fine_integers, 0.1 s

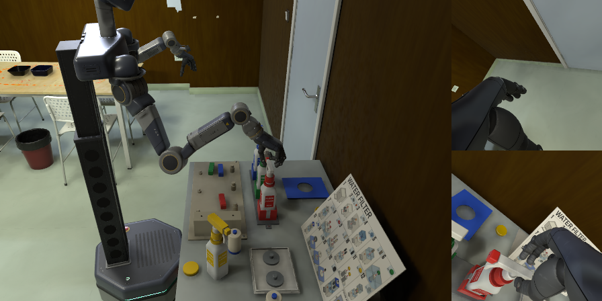R 555 -435 258, 0 -11 -99, 96 -29 3, 28, tips 15 25 124, 24 68 125, 7 68 125, -10 40 66, -22 39 59. L 412 499 313, 0 0 -100, -79 -62 0, 96, tips 15 12 123, 21 -106 124, 4 -106 125, -13 -107 122, -28 -104 102. Base. Camera 104 -1419 986, 23 82 -53, 96 -27 0
55519,-43520,25848,24509,18201,-927,2786,1492,2535,12438,2379,6805,12533,651,6836,12525,-1014,4006,6584,-2156,3933,5936,41219,49929,31330,28248,-13736,-30,9600,1507,1205,12307,2107,-10569,12422,401,-10622,12529,-1250,-10688,12155,-2810,-10438,10221,0,0,0

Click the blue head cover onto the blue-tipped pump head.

55220,-42732,28697,24529,18391,-948,2929,1496,2459,12437,2377,6915,12535,650,6938,12525,-1019,4038,6561,-2134,3936,5948,41175,49953,31319,28255,-13737,-22,9600,1506,1205,12307,2107,-10569,12422,400,-10622,12529,-1251,-10688,12155,-2811,-10438,10221,-4,-11,1
